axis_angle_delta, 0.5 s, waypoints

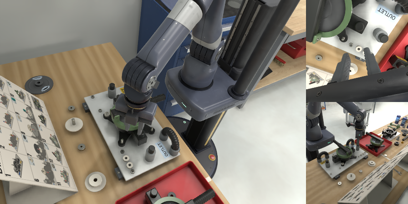R 476 182 133, 0 0 -100, -69 73 0, 30. Base. Camera 709 546 740, -42 -53 -74, -86 50 13

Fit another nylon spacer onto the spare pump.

position: 3.2 5.1 -2.1; rotation: 0.00 0.00 1.00 44.6
